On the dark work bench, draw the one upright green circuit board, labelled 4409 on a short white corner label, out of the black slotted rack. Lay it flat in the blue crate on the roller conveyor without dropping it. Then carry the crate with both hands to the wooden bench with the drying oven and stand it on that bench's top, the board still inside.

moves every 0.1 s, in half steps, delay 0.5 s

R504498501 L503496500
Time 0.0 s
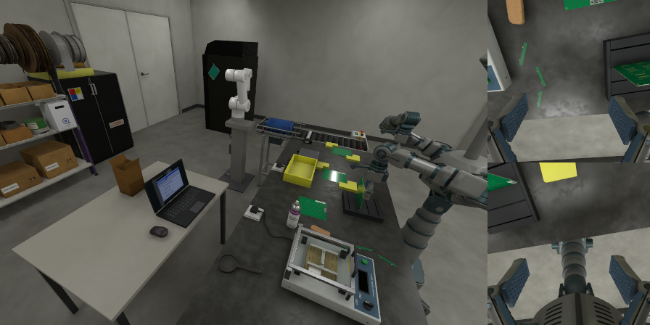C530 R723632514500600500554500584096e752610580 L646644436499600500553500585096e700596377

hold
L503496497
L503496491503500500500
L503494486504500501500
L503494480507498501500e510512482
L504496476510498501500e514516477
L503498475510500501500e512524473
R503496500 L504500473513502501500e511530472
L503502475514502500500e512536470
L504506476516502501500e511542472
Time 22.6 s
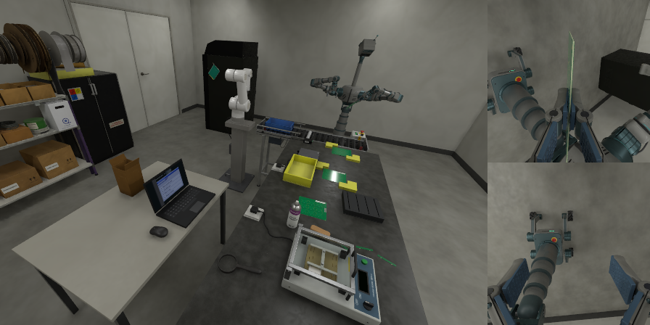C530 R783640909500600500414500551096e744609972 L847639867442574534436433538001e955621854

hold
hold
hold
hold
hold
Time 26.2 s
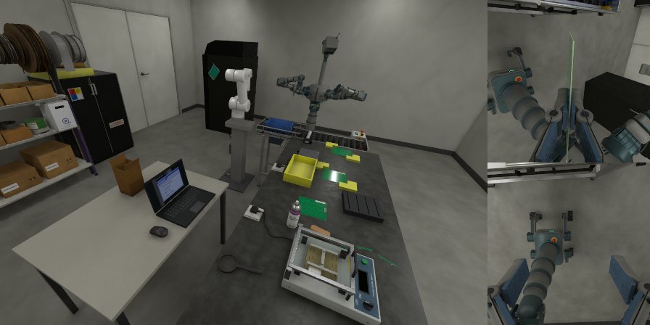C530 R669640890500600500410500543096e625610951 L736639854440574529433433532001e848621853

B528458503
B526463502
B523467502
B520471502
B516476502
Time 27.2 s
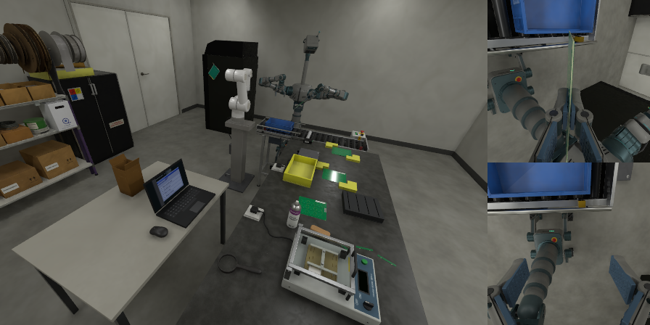C530 R613640879500600500409500541096e567609938 L681639845439574528432433531001e792621846

hold
hold
hold
hold
hold
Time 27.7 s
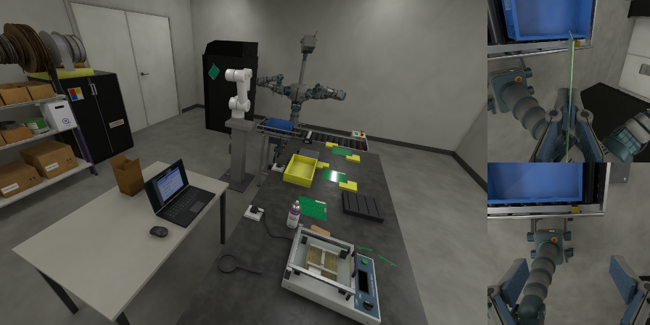C530 R608640878500600500409500541096e560609936 L676639844439574527432433530001e785621846

hold
hold
L489502500
L472510497
L448522496
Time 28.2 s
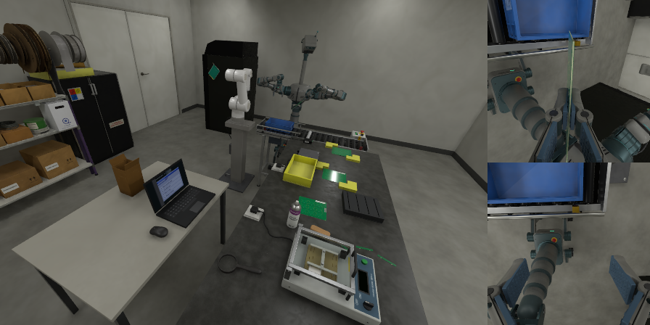C530 R608640878500600500409500541096e560610937 L676639844439574528432433530001e785621845

L426532492
L415538489
L409540489e419502471
L407540490
L407540490
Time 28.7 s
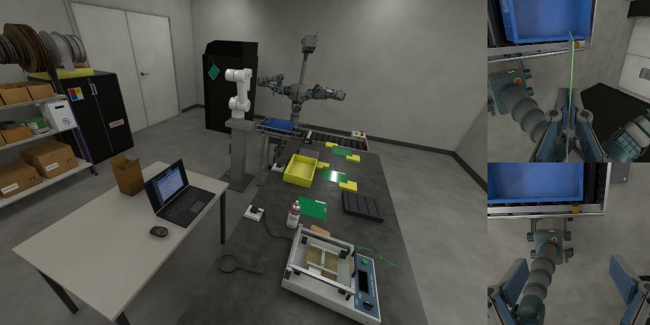C530 R609640878500600500409500541096e560609937 L672641843439574528432433531001e782621844

L408542488499500501500
L408540488
L408540488
L408540488e404518498
L414538488
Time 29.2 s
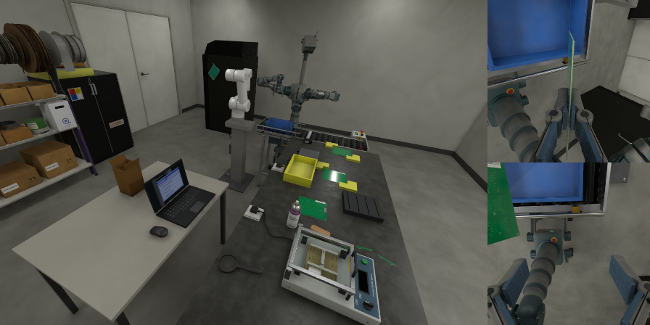C530 R608640878500600500409500541096e560610937 L648653840439574528432433530001e762622836

L421534489
L442524493
L465514496
L486504497
hold
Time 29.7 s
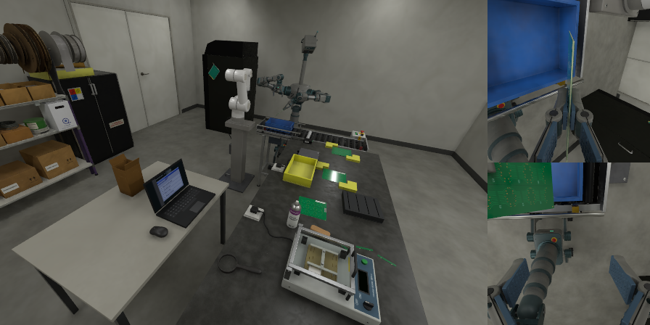C530 R608640878500600500409500541096e560609937 L623665836440575529432433531001e737627833

hold
hold
hold
hold
L504494501
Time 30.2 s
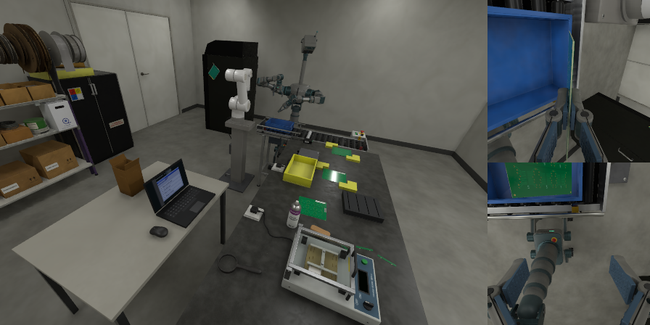C530 R608640878500600500409500541096e560609937 L611670834439574528432433531001e723631834

L506494500
hold
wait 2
L500514503
L497534503
L493556504e489530503
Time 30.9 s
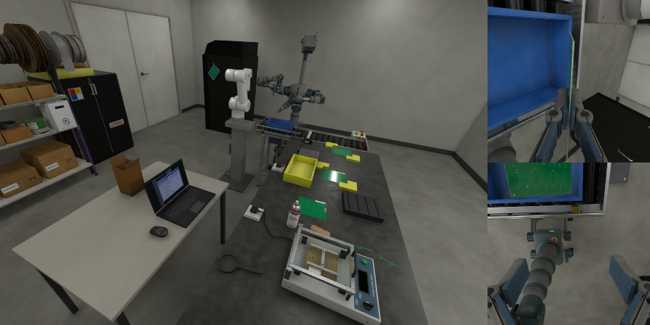C530 R608640878500600500409500541096e560609937 L612670833439574528432433531001e724631834

L490570504e484536504
L492570506
L494560506
L496546504
L499536504
L501522504
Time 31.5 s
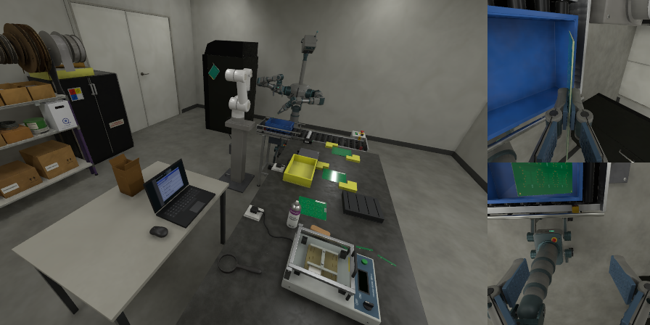C530 R608640878500600500409500541096e560609937 L610678834439574528432433531001e722635834

L501512501500500500538
hold
hold
hold
hold
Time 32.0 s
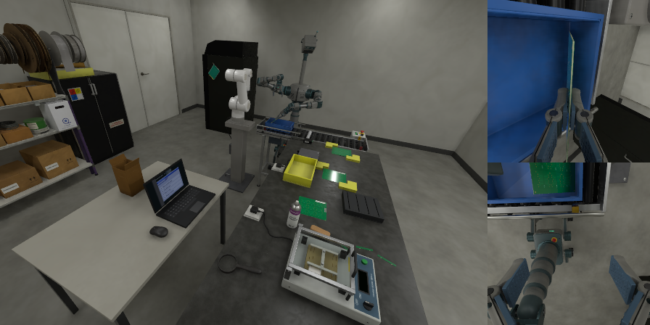C530 R608640878500600500409500541096e560609937 L608694835439575528432433531001e719644835

hold
L504498501
L510504498
L517514497
L524524493
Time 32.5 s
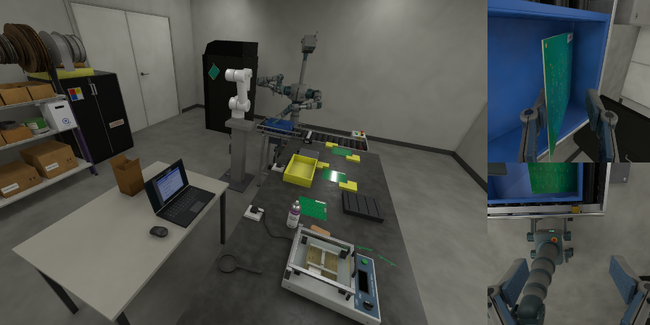C530 R608640878500600500409500541096e560609937 L608696835439575528432433531044e719645836

L531532488e517516497
L531538488
L525538491
L521536493
L521534493
L520526494
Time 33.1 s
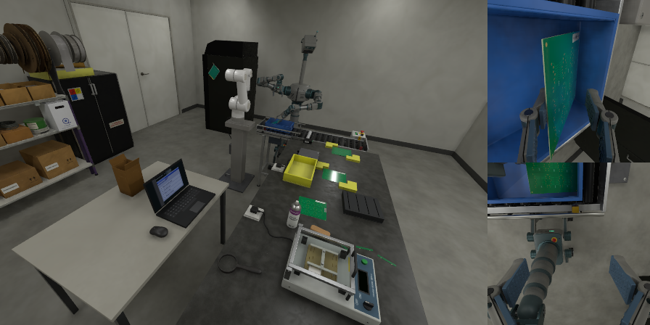C530 R608640878500600500409500541096e560609937 L611699834439575528432433531044e721647835

L520520494
L518508493
L518502493
L517498494
L514498497
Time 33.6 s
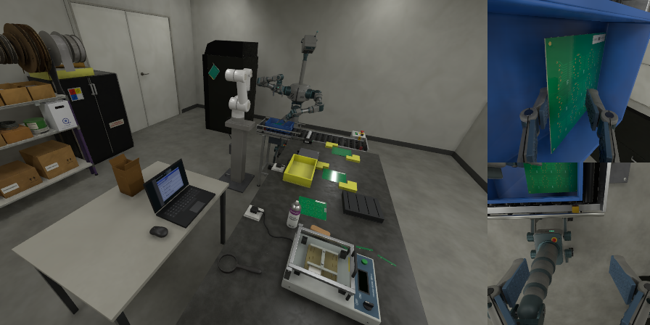C530 R608640878500600500409500541096e560609937 L617710831439575528432433531044e726653835

L510498498
hold
hold
hold
R499508496500500500493 L506490500499500499500
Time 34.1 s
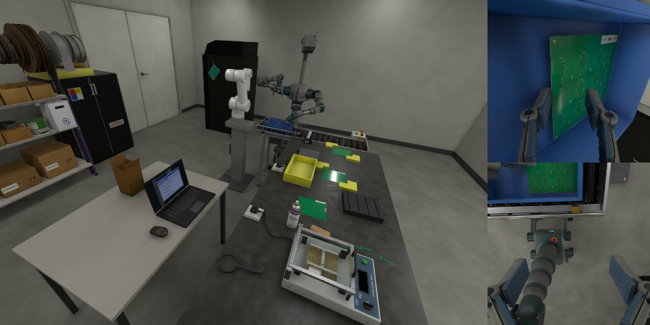C530 R608640878500600499409500541096e560609937 L621713829439575528432433531044e730655835

R493520487500500500485 L510480498496498493500
R483540475 L516466496494498486500
R474556466500500500486 L518454493491500480500e489440494
R470568459 L524444490488500475500
R466574455499500501492 L528440488487500470503
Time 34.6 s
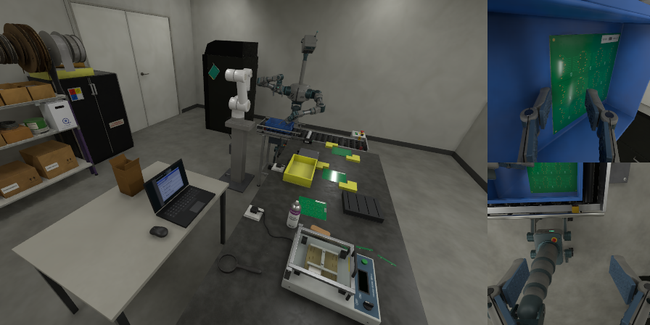C530 R608640878500600500409500541096e560609937 L622713828439575528432433531044e730655835

R466576455499500501500 L535450487487500470500
R467576454499500501492 L541460484487500470504
R467576454e503534480 L547474481487500470500
R467576454497500500493e505530477 L551486477487502470500
R466576452 L555492475487502470500
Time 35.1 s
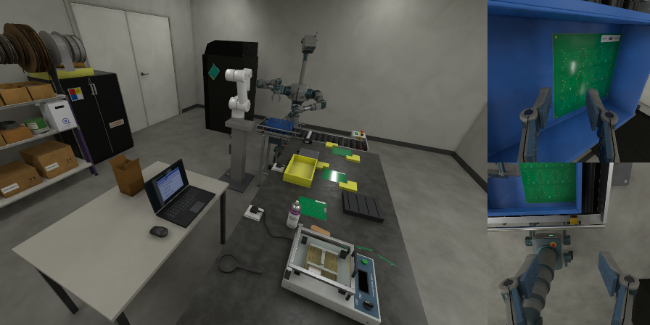C530 R602653871500600500409500541074e558616935 L626704826451584522423446534044e729642833

R467574454499500501497 L556494477487500470500
R469572458 L554496480487500473500e490478504
R471564461 L547496481488500477500e487480504
R479546470 L535496487493500482500e487488504
R489528483 L523496494496500487500e486496503
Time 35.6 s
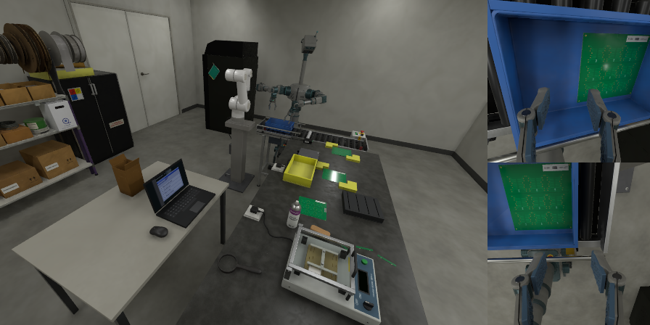C530 R592674858500600501409500541053e559626930 L637696822475596511412473539048e727629834

R496510493 L511496497
hold
hold
hold
hold
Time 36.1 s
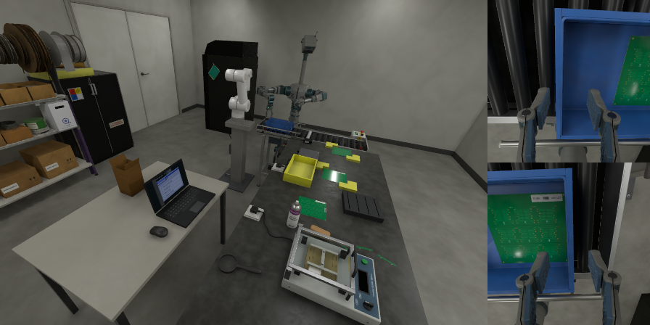C530 R584693847500600501409500541050e561634923 L649695816497600501409497540048e727622835

hold
R503496500
R504496499
R506496500
R504496501
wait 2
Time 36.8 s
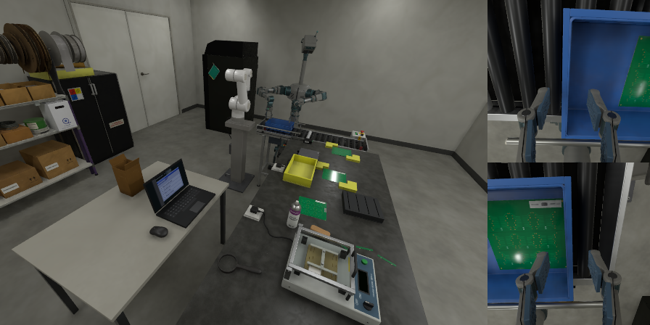C530 R583695846500600500409500541050e561635923 L650695816500600500409500540048e726622835

R503506506500500500494 L506508500500500500496
R504518510499500499489 L506520497500502500490
R503532511 L507534496
R503542511500500500492 L507542496499500501496
R504546507 L506546497
R503542503 L504542501500500500500
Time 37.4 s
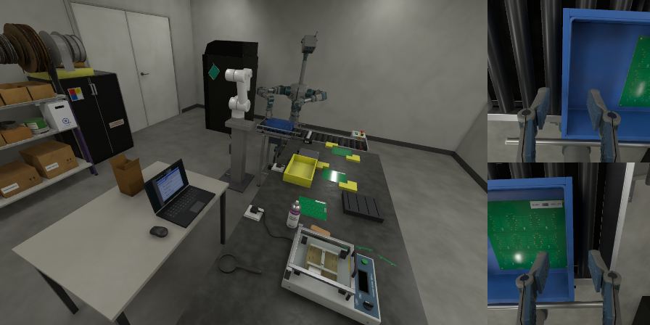C530 R583694846500600500409500541050e562635923 L650695816500600500409500540048e726622835

R503532500 L503532503
R503520503 L503520503e487508502
R503508503 L501508501e492500503
Le496504501
hold
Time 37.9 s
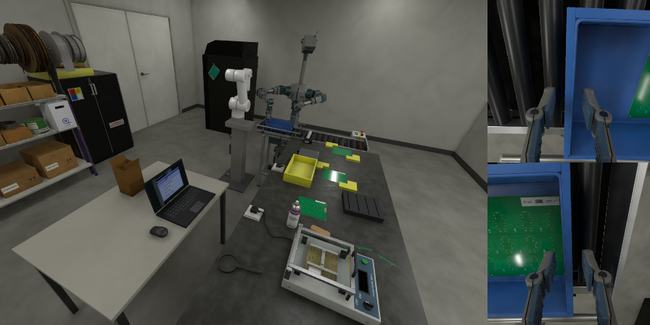C530 R583704848500600500409500541034e561640924 L651705814500600500409500541034e726628834

R503496500500500500466 L503496500500500500466
hold
hold
hold
hold
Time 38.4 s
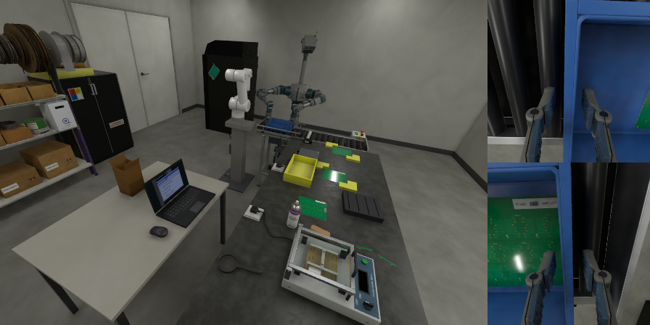C530 R583710848500600500409500541034e561642924 L651710814500600500409500541034e725630834

hold
hold
hold
R501488501 L504490501
R500478503 L504480501
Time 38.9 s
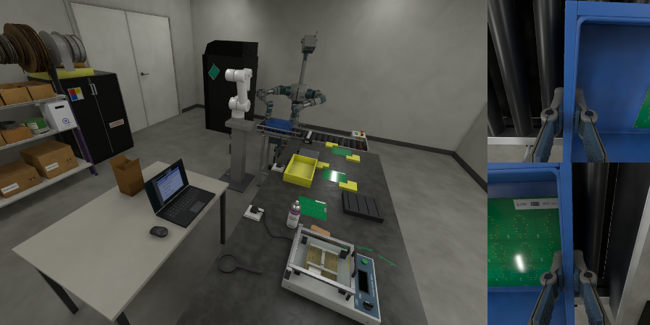C530 R584710848502600500409502541008e561642924 L651710814499600501409499541008e725630834

R500454503 L504456501
R501432504 L507434501
R503410503 L507412501
R504396504 L508398500e497450509
R513392510e504448496 L516396507e504444510
R524398518 L528402514
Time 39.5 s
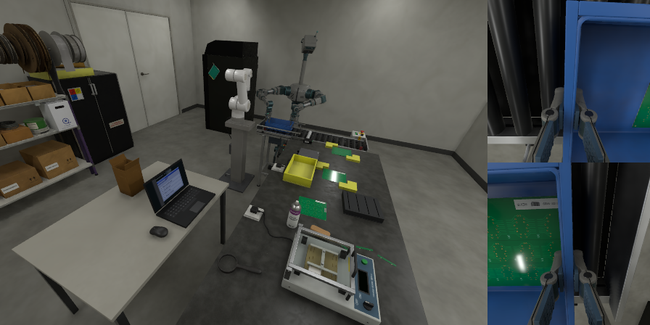C530 R583708848502600499409502541008e561642924 L651709814498600501409498541008e726629834

R546410531 L550412526
R564420543501500504500 L570422538
R575428552 L581430543497502494500
R578430552 L584432546e569462515
R575434552 L581436543e564466518
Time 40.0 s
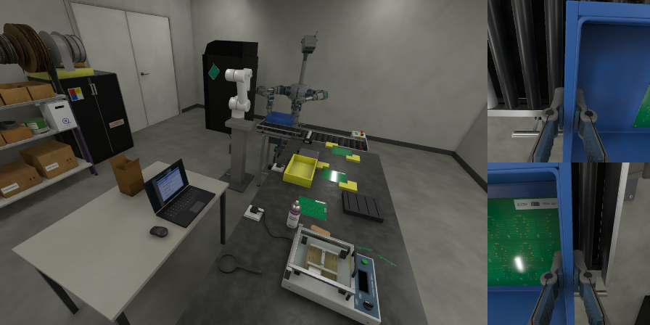C530 R585686848502600499409502542008e560632925 L652686815498600501409498541008e730618835

R568440547 L575442540e558474518
R551456536 L558456529e541480515
R531468525 L540470519
R513484515 L521484510
R503492508503498503500
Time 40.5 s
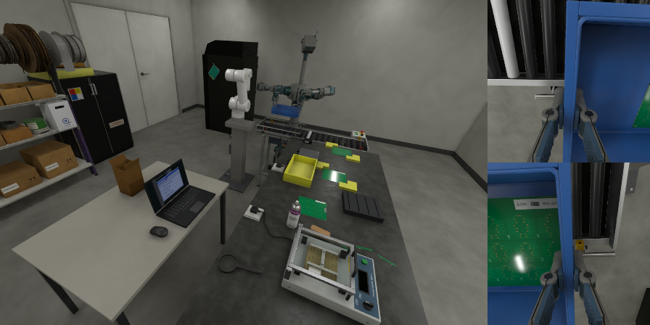C530 R601666859501600498410502543008e560622928 L668666825497600500409497542008e749607838

hold
hold
hold
B498497500
B494492500
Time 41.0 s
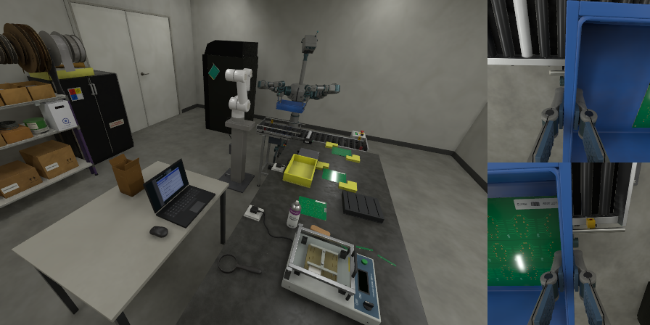C530 R614656866502600498410502543008e562617927 L680657833497600500409497542008e761602842

L503496503497500494500 B490486500
B485481500
B481475501
B477470501
B474466501
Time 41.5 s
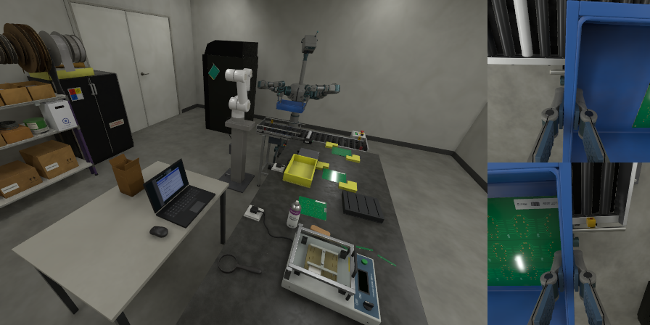C530 R614656866502600499410502543008e562617927 L680657833498600501409497542008e760602842

B470462501
B467458501
B464454501
L504496501 B462451500
B460448501
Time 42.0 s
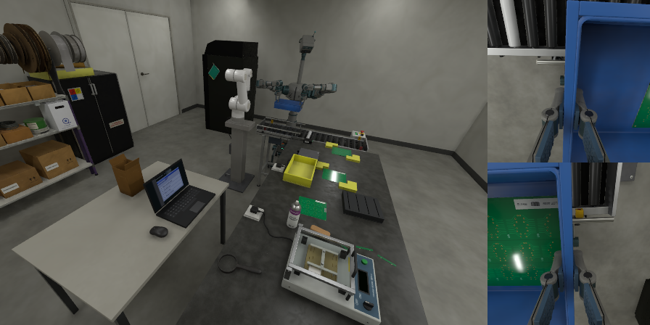C530 R607656879502600499410502543008e555617940 L674657845497600501409497542008e753602855

B458446501
R494496506 B457444501
B456443501
B456442501
B456443501
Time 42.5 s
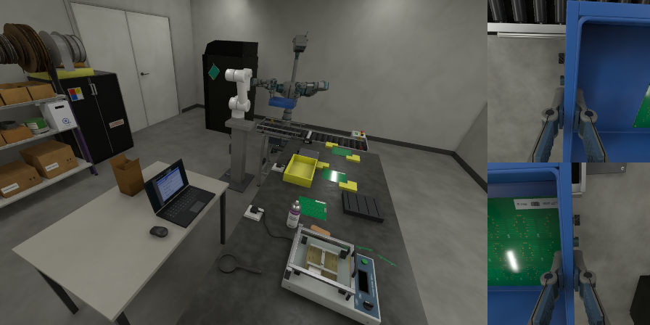C530 R594656905502600499410502543008e541617966 L660657872497600501409497542008e740602881

B456443501
B457444501
B459446501
B460449501
B462451501
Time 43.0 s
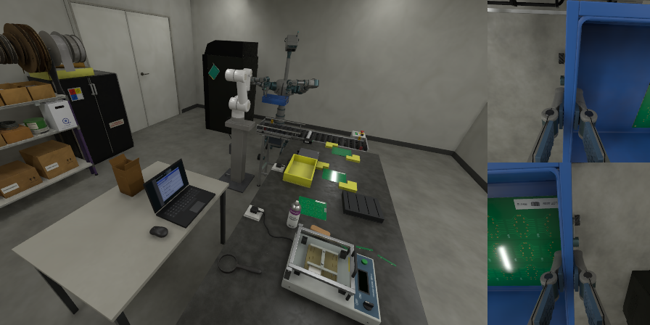C530 R575656939502600499409502542008e523617999 L642656906498600501409498541008e722602916

B465454501
B468458501
B471463501
B474467500
B478472500
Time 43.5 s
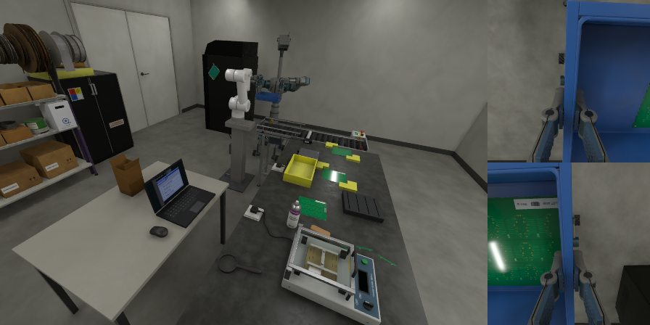C530 R557656972502600499409503542008e505617999 L624656939498600501409498541008e705602949

B482477501
B486482501
B490487500
B495493500
hold
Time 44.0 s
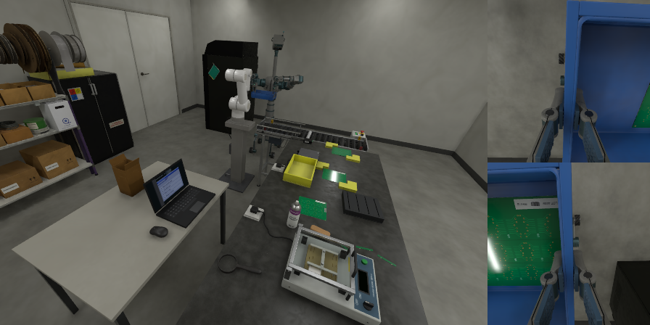C530 R544657996502600499409503542008e492617999 L611656963498600501409498541008e692602974

B502497500
B505493500
B507489500
B509485500
B511481500
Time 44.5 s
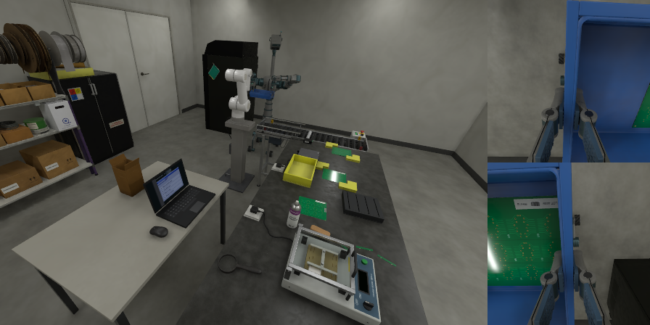C530 R539656999502600499409503541008e487617999 L606656973498600500409498541008e687602983

B513478500
B515475500
B518471500
B520468500
B521465500
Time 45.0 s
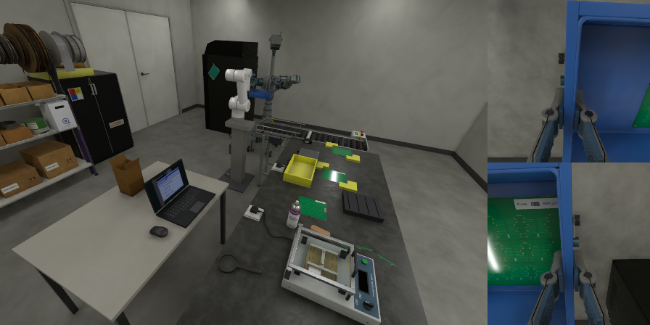C530 R536656999502600499409502541008e482617999 L602657972497600501409497541008e682602983

B523462500
B525458500
B527455500
B529452500
B530450500
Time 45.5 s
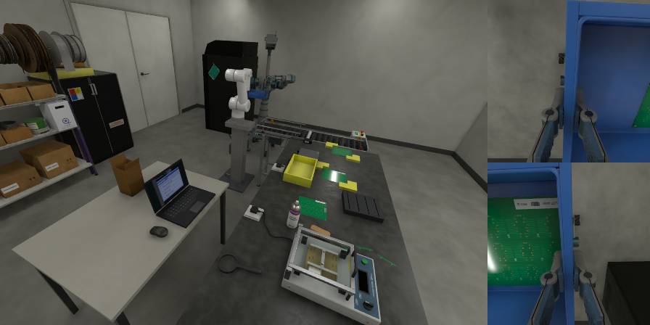C530 R518656999502600499409502541008e465617999 L585657970497600501409497541008e664602980

B532448500
B533445500
B534443500
B535442501
B536440500
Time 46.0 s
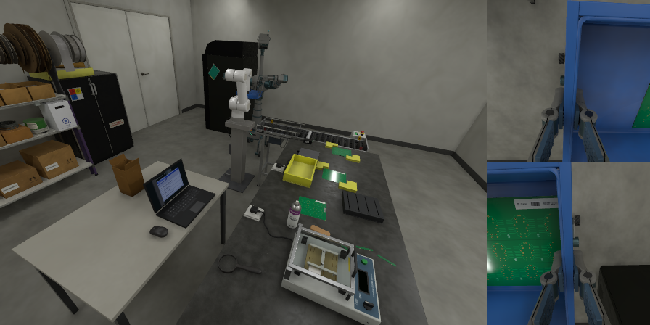C530 R491656999502600499409502541008e438617999 L558657966497600501409497541008e637602977

B537439500
B538438500
B538437500
B538435500
B539435500
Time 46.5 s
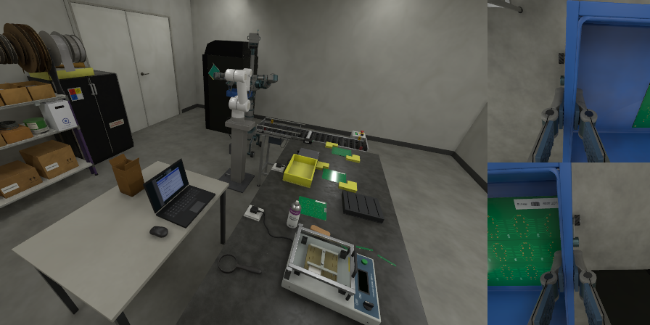C530 R456656994502600499409502541008e403617999 L523657962498600501409497541008e603602972

B539435500
B539435500
B539436500
B539436500
B538437500
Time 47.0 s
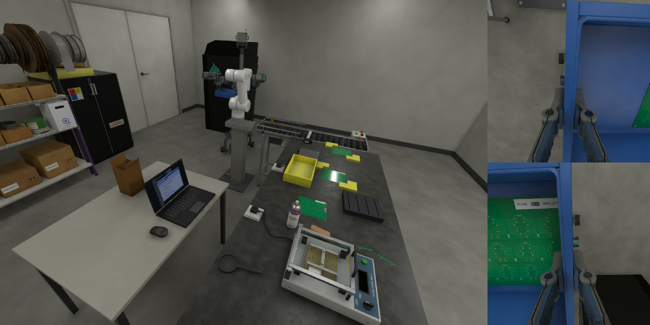C530 R417656989502600499409502541008e364617999 L484657956498600501409497541008e564602967

B538437501
B537438500
B536440500
B535442500
B535443500
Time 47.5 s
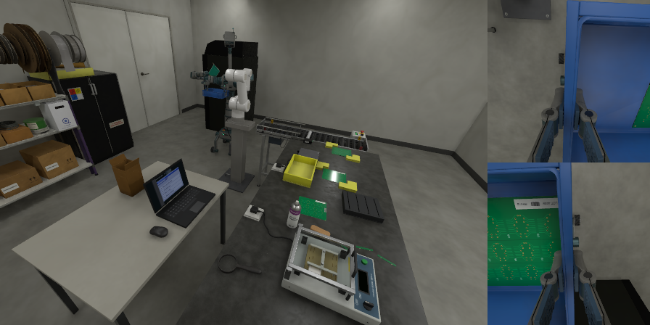C530 R376656983502600499409502541008e323617999 L443657951498600501409498541008e523602962

B533445500
B532447500
B530449500
B529452500
B527455500
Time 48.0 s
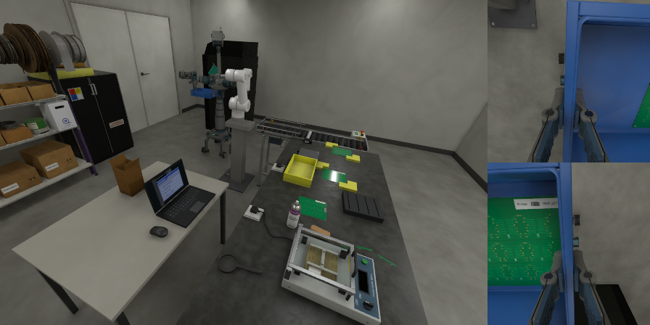C530 R337657978502600499409503541008e285617999 L404656946498600501409498541008e485602957

B526458500
B524461500
B522464500
B520467500
B518470500
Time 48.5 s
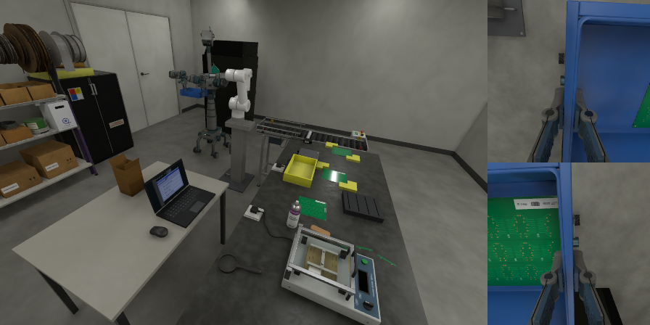C530 R304657974502600499409503541008e252617999 L371656941498600501409498541008e452602952

B516473501
B513477501
B511481500
B509485499
B507489500
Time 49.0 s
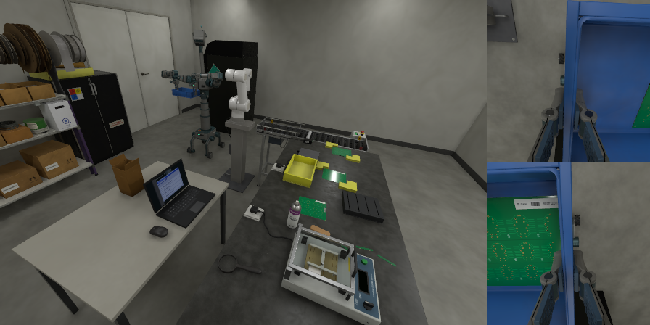C530 R280657970502600499409503541008e228617999 L347656938498600501409498541008e428602949

B505493500
B503496500
hold
B503500500
B507500500
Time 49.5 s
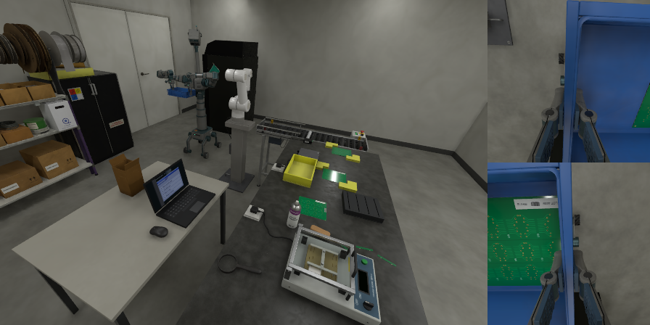C530 R266657969502600499409503541008e214617999 L333656936498600501409498540008e414602947

B510500500
B513501500
B517501500
B521501500
B524501501
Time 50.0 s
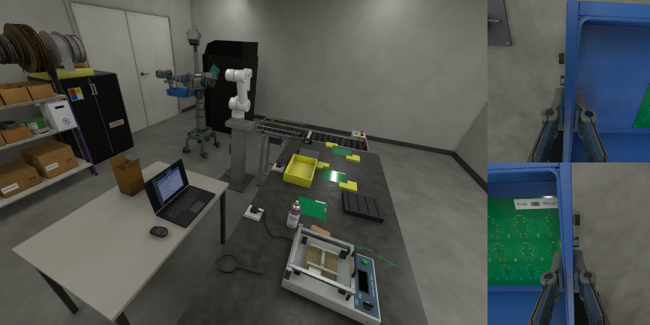C530 R264656968502600499409502541008e212617999 L331656936498600501409498540008e412602946

B528501501
B531501500
B534501500
B536501500
B540501500
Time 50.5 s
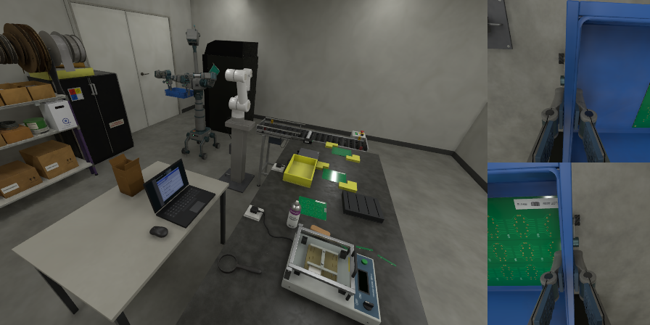C530 R261656960502600499409502541008e208617999 L328656928498600501409498540008e408602939

B543501500
B546501500
B548502500
B551502501
B553502501
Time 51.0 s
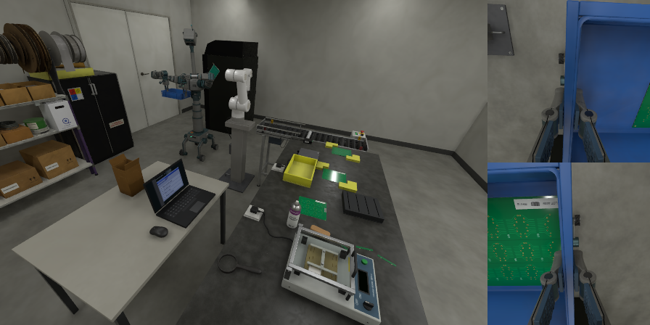C530 R255656944502600499409502541008e202617999 L322656912498600501409498540008e402602923

B556502500
B558502500
B560501500
B562501500
B565502501
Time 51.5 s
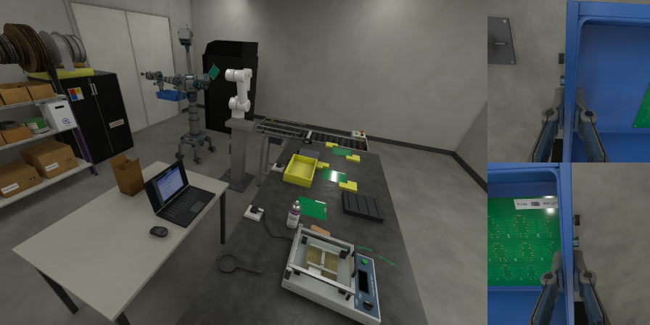C530 R246656921502600499409502541008e193617980 L313656888498600501408498540008e393602899

B567503501
B568502500
B569502500
B571502501
B572503501
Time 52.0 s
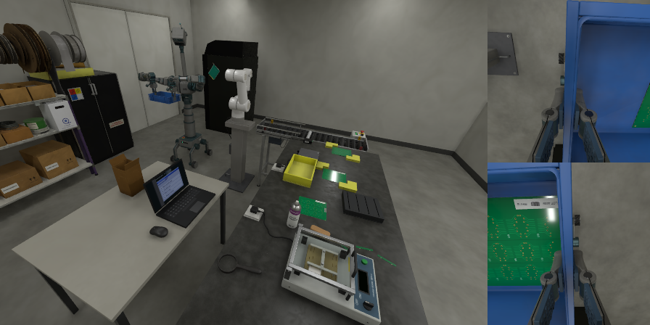C530 R234656891502600499409502541008e181617950 L301656859498600501408498540008e381602870

B573502500
B574502500
B575502501
B576503501
B577502500
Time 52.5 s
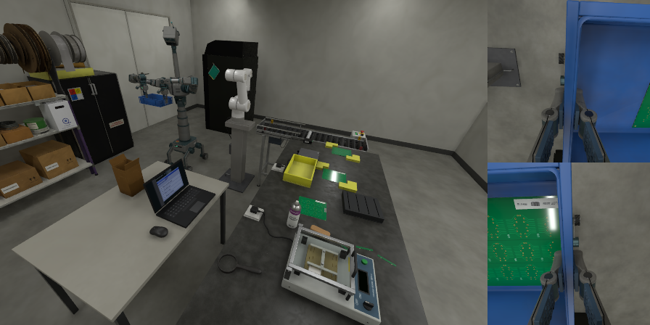C530 R221656856502600499409502541008e168617915 L288656824498600501408498540008e368602835

B577502500
B576503501
B576503501
B577502500
B576502500
